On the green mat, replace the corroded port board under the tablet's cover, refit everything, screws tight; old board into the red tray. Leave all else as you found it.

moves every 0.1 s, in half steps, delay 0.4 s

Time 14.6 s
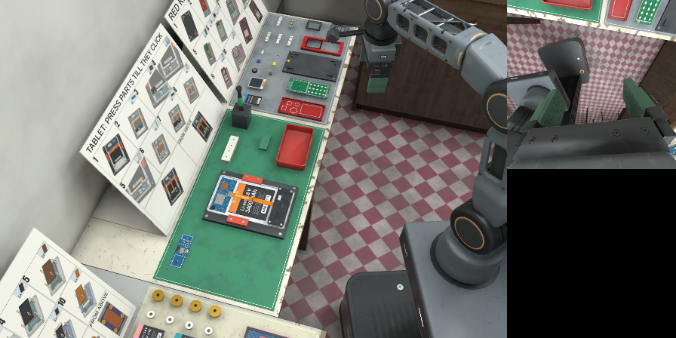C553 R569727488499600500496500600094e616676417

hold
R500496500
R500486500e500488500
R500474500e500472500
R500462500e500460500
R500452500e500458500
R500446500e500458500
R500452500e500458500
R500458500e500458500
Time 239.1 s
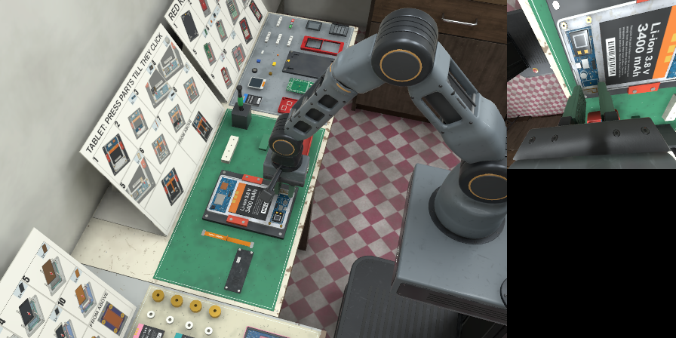C553 R519776442500600500404500529023e564655428

R500506500
hold
hold
hold
hold
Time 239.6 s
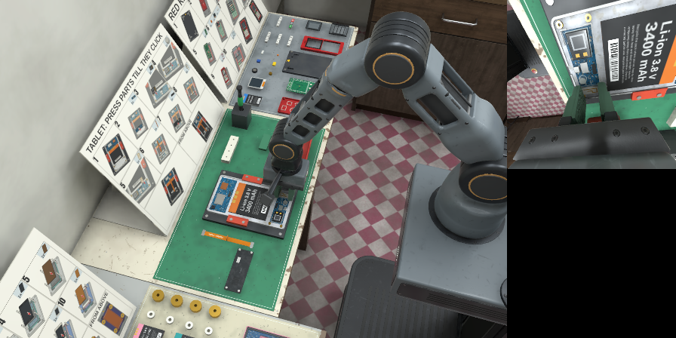C553 R519780442500600500404500529023e561658429

R500500500
hold
hold
hold
R500500500500500500510
R500500500500500500506
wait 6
R500492498
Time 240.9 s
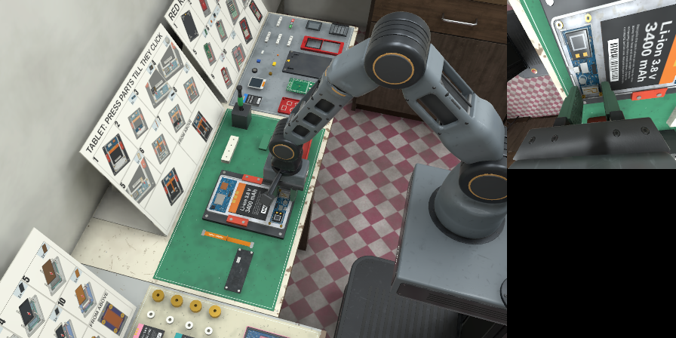C553 R519780442500600500404500529029e561657429

R500486494
R500488485
R499496480
R497500482
R499502490
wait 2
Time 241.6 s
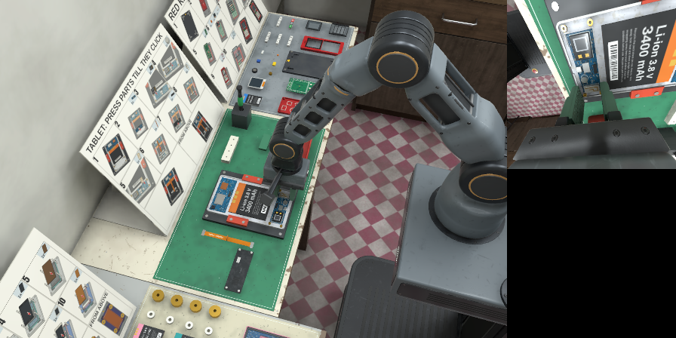C553 R519778440500600500404500529029e562656427

R500500500500500500471
hold
hold
hold
hold
hold
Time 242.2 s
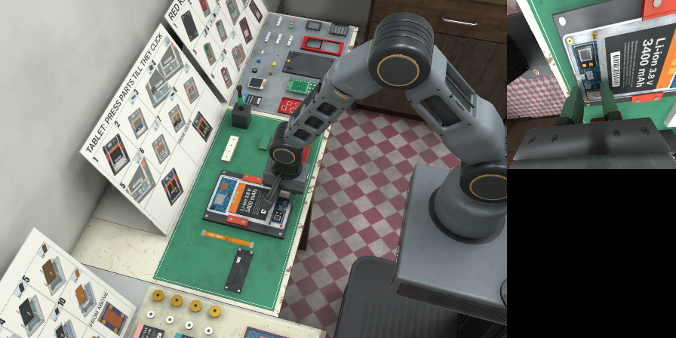C553 R519778438500600500404500529029e562656426

hold
hold
hold
R500504500
R500508500
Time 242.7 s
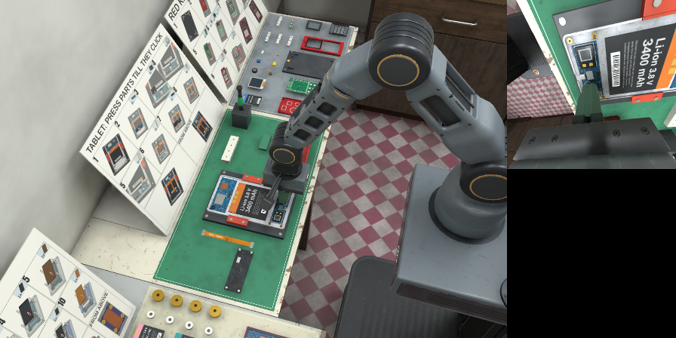C553 R519778438500600500404500529000e562656426

R500510500
R500510500
R500512500
R500516500
R500518500
R500522500
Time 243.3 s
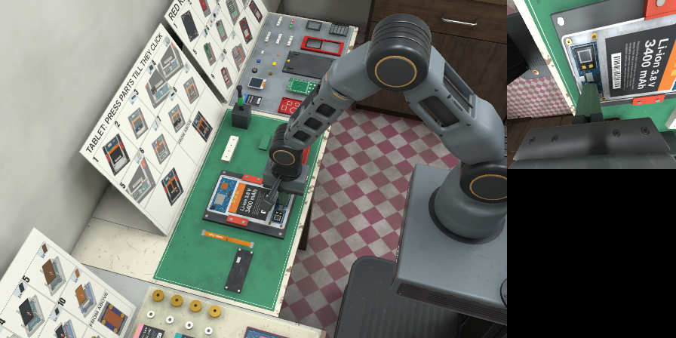C553 R519779438500600500404500529000e561657427

R500526500
R500528500
R500528500
hold
hold
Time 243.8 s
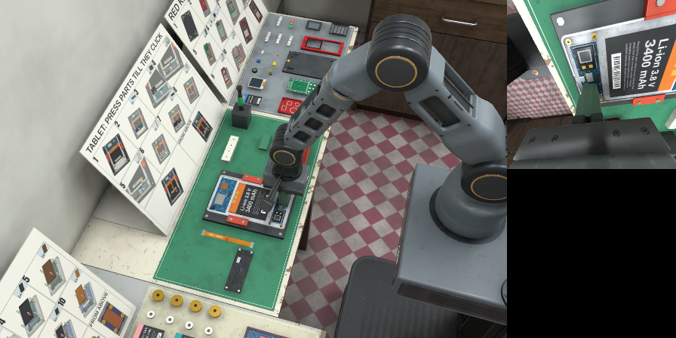C553 R519780438500600500404500529000e561657427

hold
R500520500
R500512500
R500502500
R500492500
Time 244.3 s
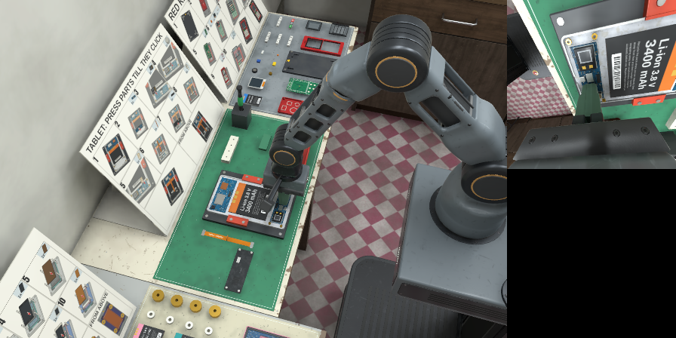C553 R519780438499600500404500529000e561657427

R500490500
hold
hold
hold
R495480497500500500510
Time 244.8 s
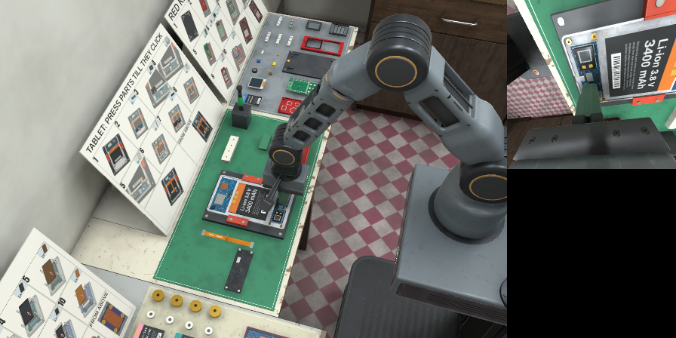C553 R519779438500600500404500529000e562656426

R485464489500500500514
R459470469
R431488448
R413496436
R411496434
R411496436
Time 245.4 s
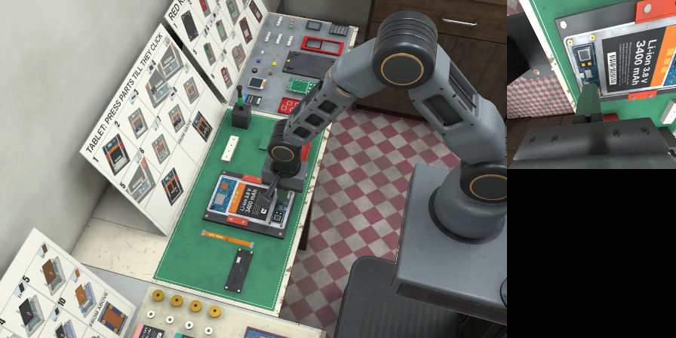C553 R517774436500600500404500529000e563654424

R416498437
R431504449
R452510465
R475514482
R490512492
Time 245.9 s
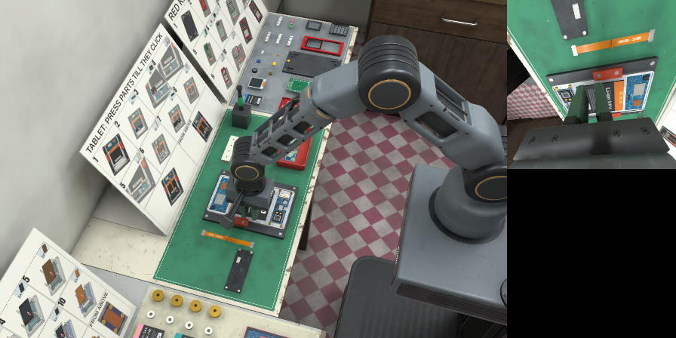C553 R494772420500600500404500529014e553664415

R498508499
hold
hold
hold
hold
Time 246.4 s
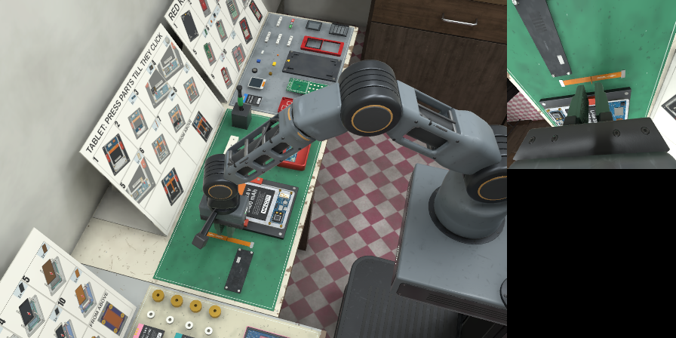C553 R485775413500600500404500529014e549669413

R500514500
R501530498
R501538498500502500500
R500534498
R500524500
R500514500
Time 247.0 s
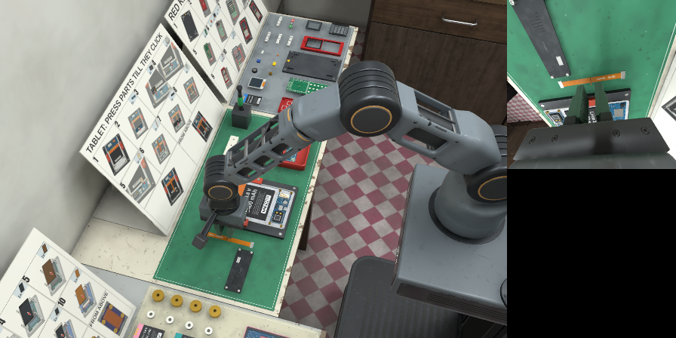C553 R485777413500600499404500529014e548671413

hold
hold
R500500500500500500486
hold
hold
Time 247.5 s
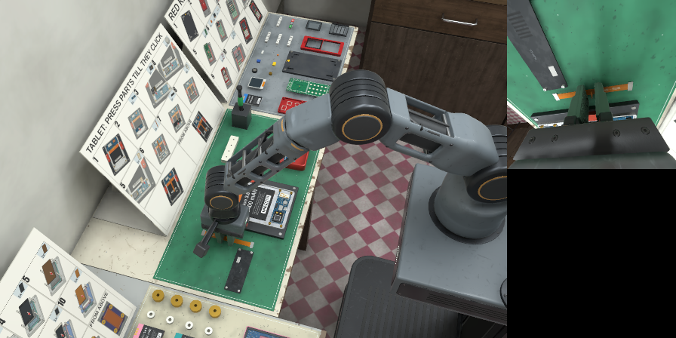C553 R485784413500600500405500530014e546674413

hold
hold
hold
hold
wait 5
R500486500
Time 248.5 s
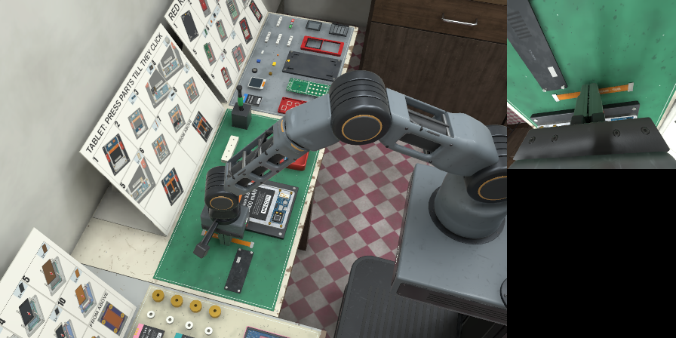C553 R485784413500600500405500530000e546674413

R500468502
R507446513
R516440529
R530456554
R544482575
R549498587
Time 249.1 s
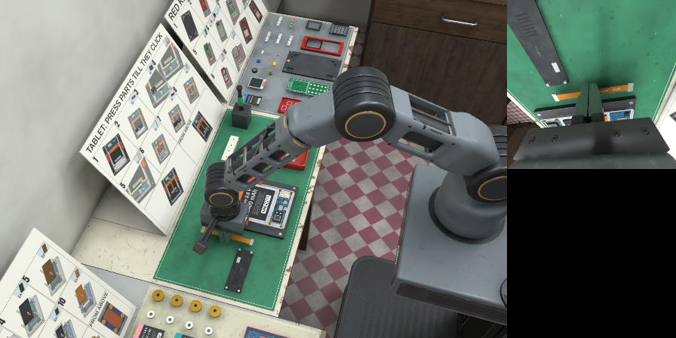C553 R486778414500600500404500530000e548670413

R548502583
R537510563
R523516542
R511516520
R504512507
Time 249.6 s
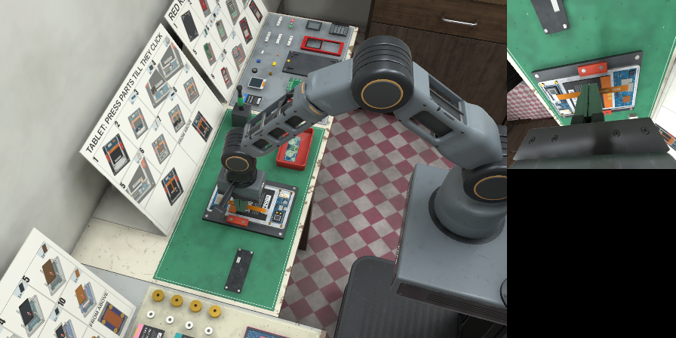C553 R497772432500600499405500530000e556662422

hold
R500502500
hold
R500500500500498500500
hold
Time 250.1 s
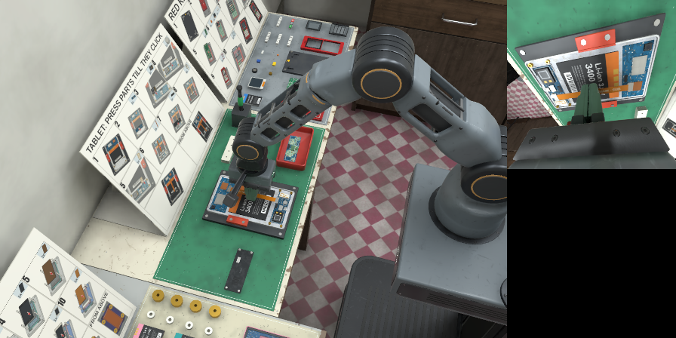C553 R500775438500600499405500530000e556662425

hold
R500512500
R498524500
R498524500
R500514500
hold
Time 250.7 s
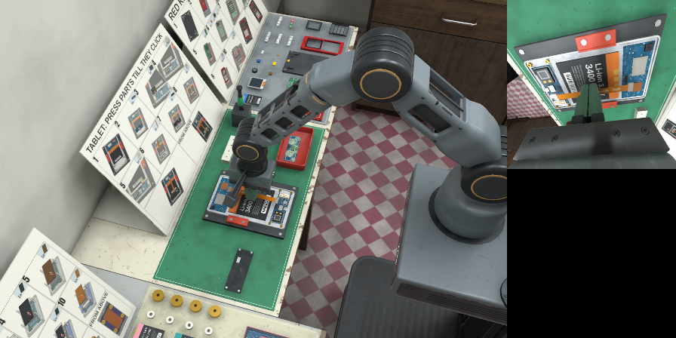C553 R500775438500600500404500529000e555663426

hold
hold
hold
hold
R499504502
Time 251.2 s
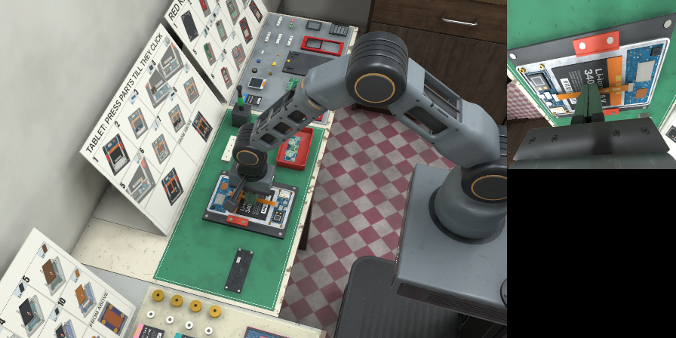C553 R500779438500600499404500529000e554665426

R499508502
R500510502
R500514500
hold
R500516500
R499514502
hold
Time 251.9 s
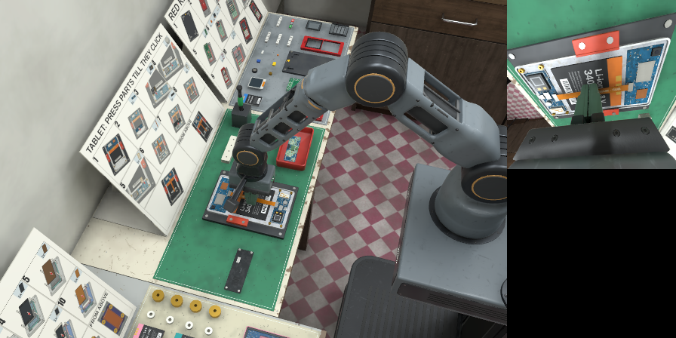C553 R500780438500600499404500529000e553665426

R499510502
R499504502
R499502502
R499498502
hold
hold
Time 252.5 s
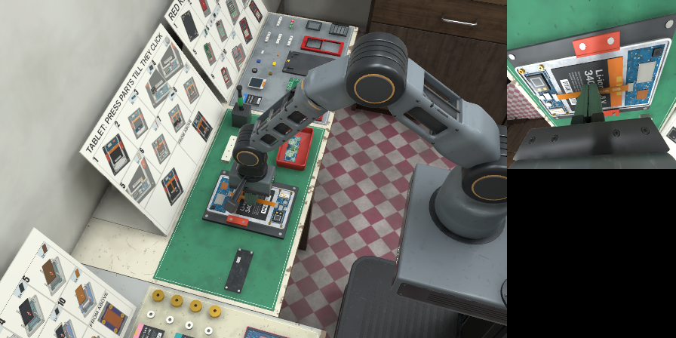C553 R500780438500600499404500529000e553665426

R500500500
hold
hold
hold
R500500500500500500514
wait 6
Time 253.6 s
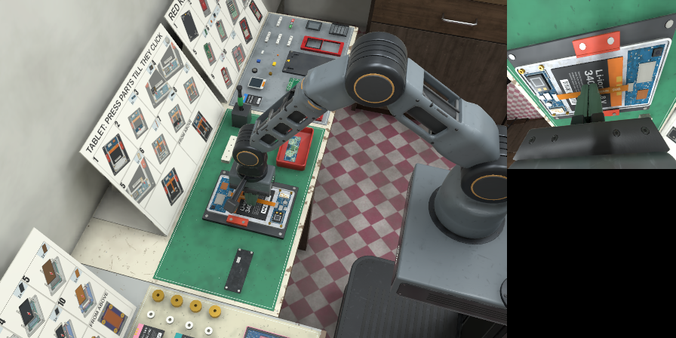C553 R500780438500600499404500529001e554665426

hold
R500480502
R499462496500500500536
R493460467
R489470433
R485484409
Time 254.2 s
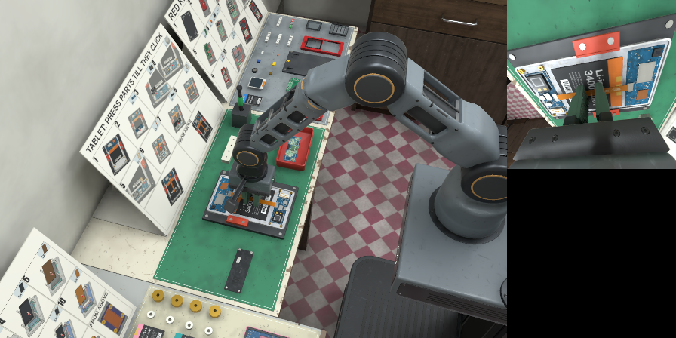C553 R500779438500600499404500529014e554664426

R487494400
R484500397
R484500397
R484502399
R486504406
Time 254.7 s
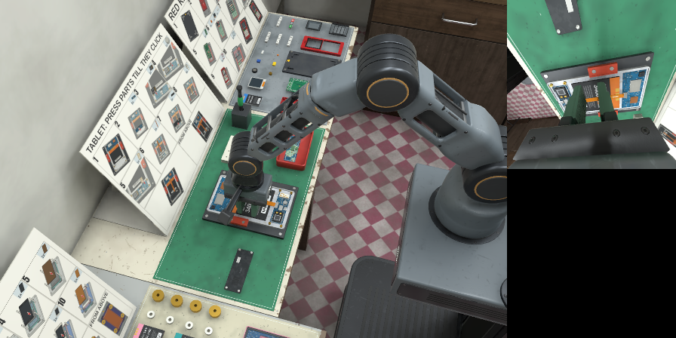C553 R497772420500600500404500529031e556661416

R489510426
R494516452
R496516478
R498512492
R500508500
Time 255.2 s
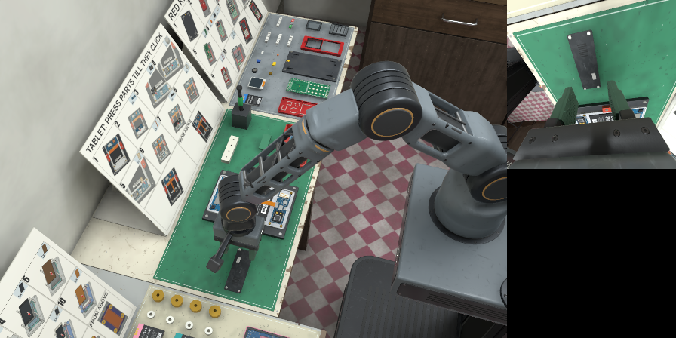C553 R493773395500600500404500529050e553664404

hold
hold
hold
hold
R500514500
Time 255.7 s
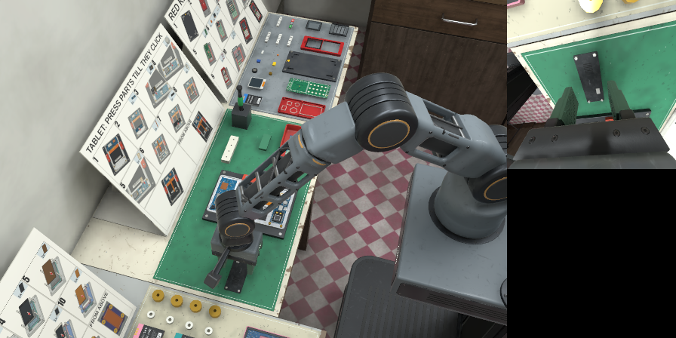C553 R492776393500600499404500529050e552666402

R500530500
R500538500
R500534500
R500522500
R500512500
R500506500
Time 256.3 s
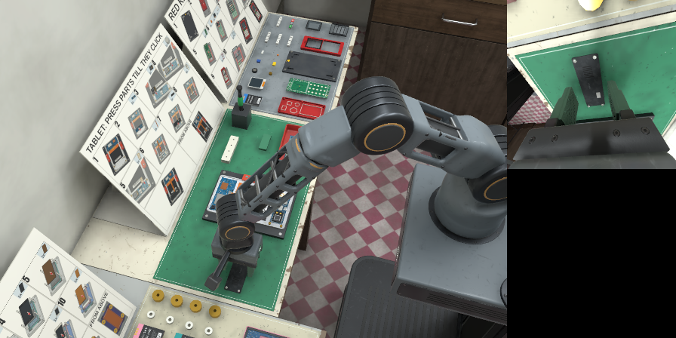C553 R492781393500600499404500529050e550669402

hold
hold
R500500500500500500491
hold
hold
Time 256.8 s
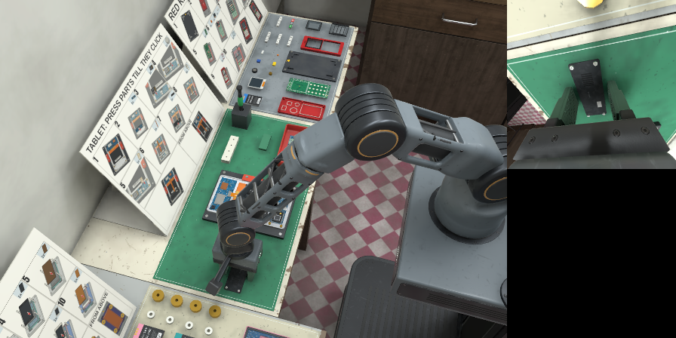C553 R492784393500600499404500529050e548671402

hold
R500500502500500500491
hold
R500498500500500500491
hold
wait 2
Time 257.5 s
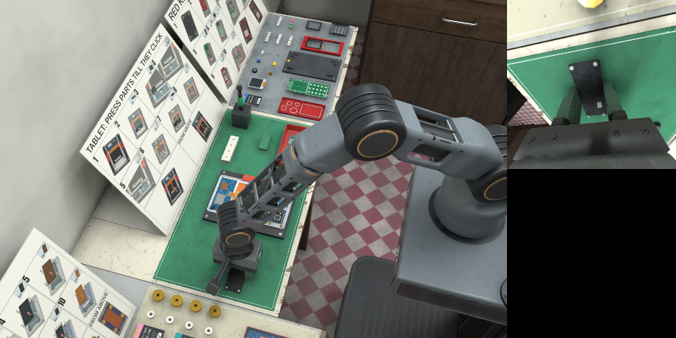C553 R492784393500600499404500529037e548671402

R500484500
R501464504
R510444516
R522436536
R537456563
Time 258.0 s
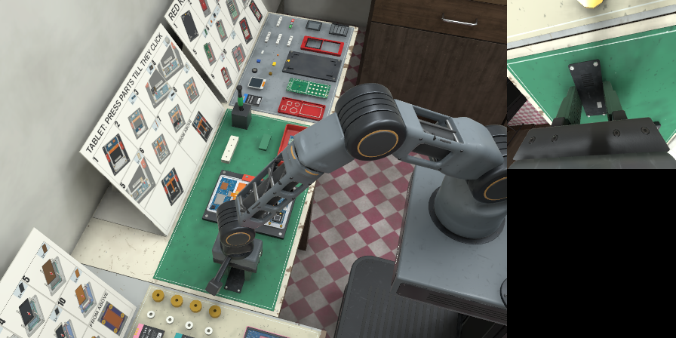C553 R492783393500600499404500529037e549670402

R550484584
R557500595
R558500597
R558500597
R555502593
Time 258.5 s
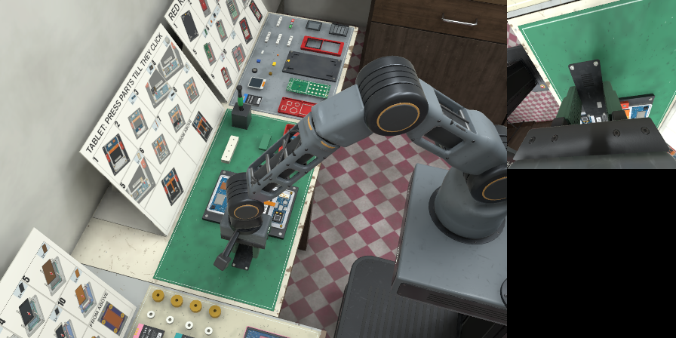C553 R500772405500600499404500529037e557659409

R544508573
R529516550
R515518525
R504514509
R500508502
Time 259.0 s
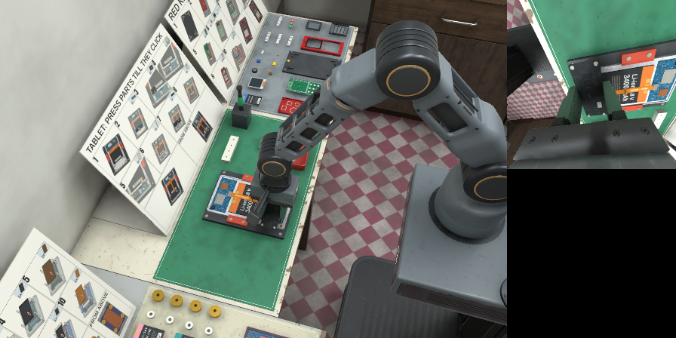C553 R514772428500600499404500529037e563654421

hold
hold
hold
hold
R500512500
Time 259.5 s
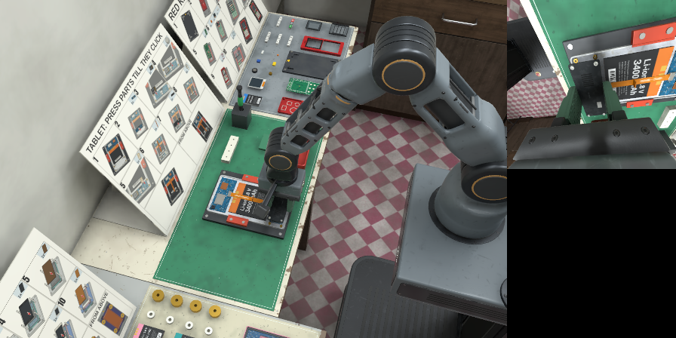C553 R516775432500600500404500529037e562655423

R500524500
R500524500
R500514500
R500506500
hold
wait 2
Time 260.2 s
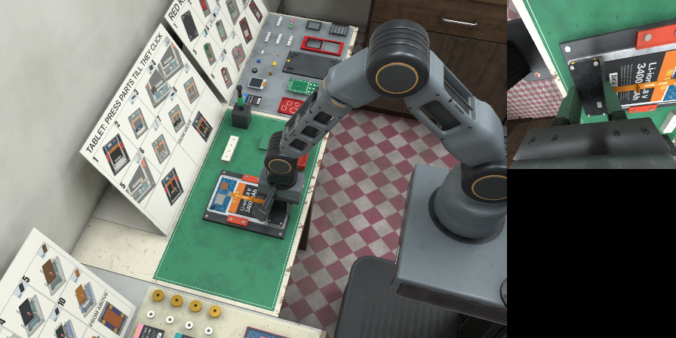C553 R516779432500600500404500529037e560657423

hold
R500504500
R500508500
R500512500
R500514500
R500516500
hold
R500516500
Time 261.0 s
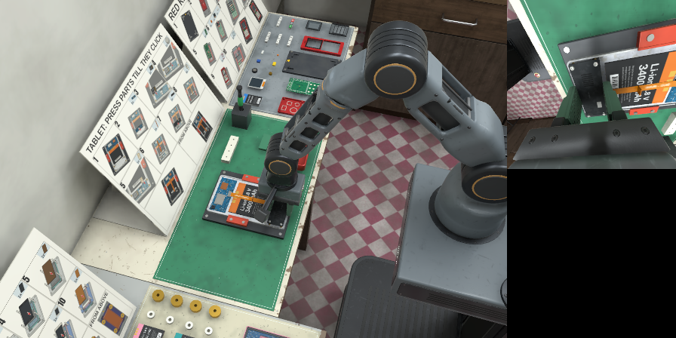C553 R516780432500600500404500529037e560658423

hold
R500510500
R500506498
R500502498
R500500500
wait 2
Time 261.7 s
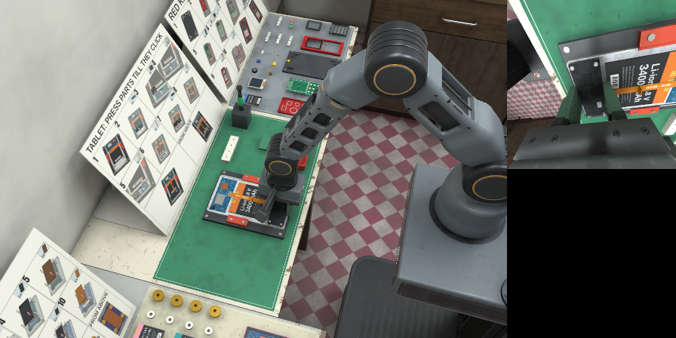C553 R516780432500600500404500529037e560658423

R500500500500500500513
hold
hold
hold
hold
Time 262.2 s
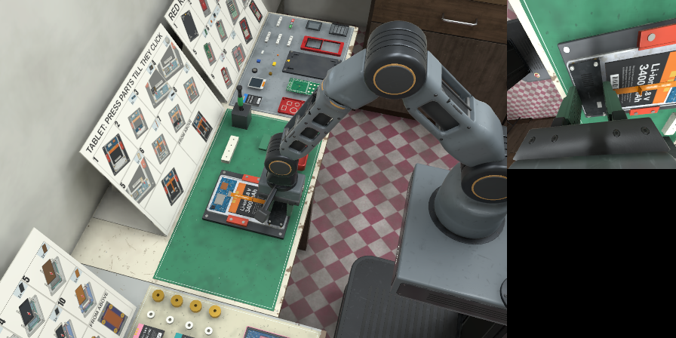C553 R516780432500600500404500529037e560658423

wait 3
R500480500
R497460505500502500497
R490444527500510500500
R481442554500520500500
R474444577500530500500
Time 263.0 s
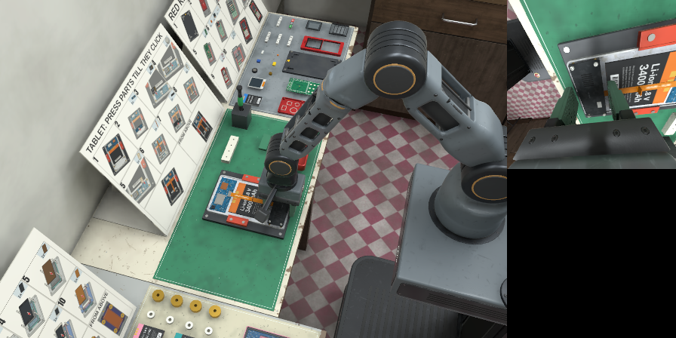C553 R517780432500600500404500529050e561657423

R470450586500534500494
R469452588500536500500
R467454589502536500497
R470454590502536500500
R470456590500536500497
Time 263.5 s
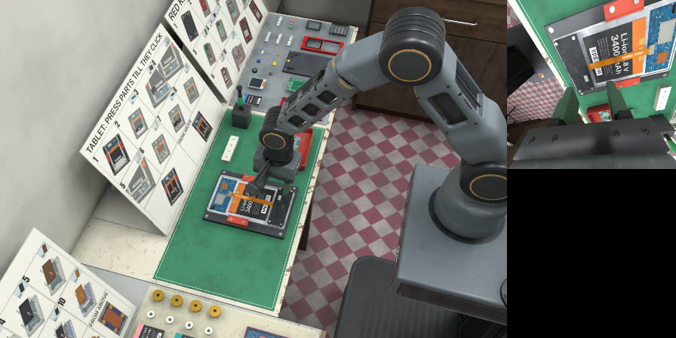C553 R512765444500600499410500545042e567653428

R468458593500536500500
R466464593502538500500
R467472595502540500500
R467480595500542500500
R467488595500544500500
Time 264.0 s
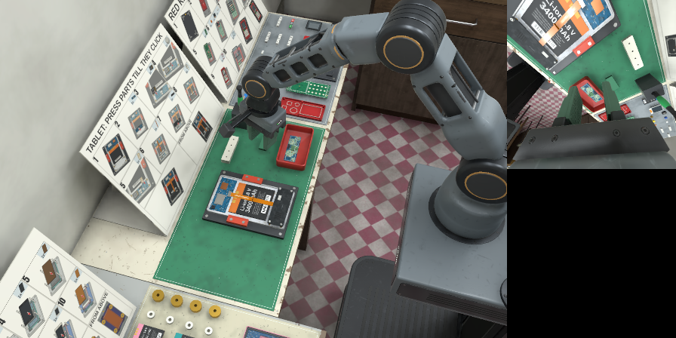C553 R504753468500600499430500571035e567656438

R468492591500542500500
R473496573502534500500
R482498552502524501500
R489498530502514501500
R494498516500508502500
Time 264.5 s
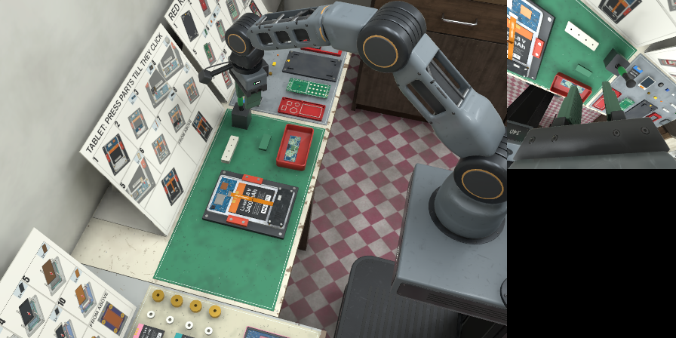C553 R496747493500600499462501592035e561670450

R496500507
hold
hold
hold
hold
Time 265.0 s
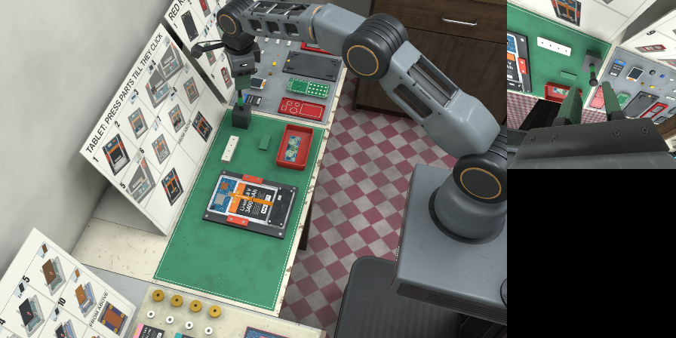C553 R492747504500600500478500597035e558678454

R498518500498500499500
R496538501495500497500
R498558500
R500564500
R501558498
R500548500
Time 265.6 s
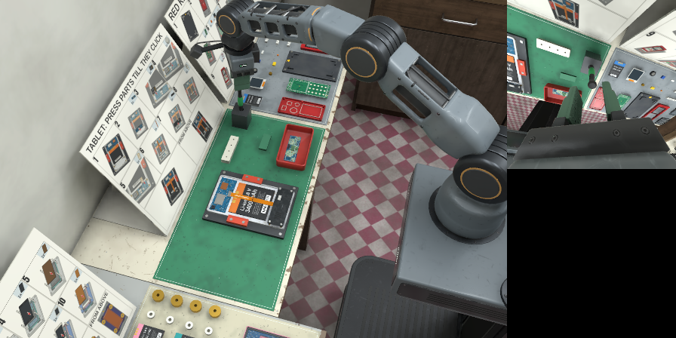C553 R492750504501600498477502597035e557681455

R500530500
R500516500
hold
hold
R500500500
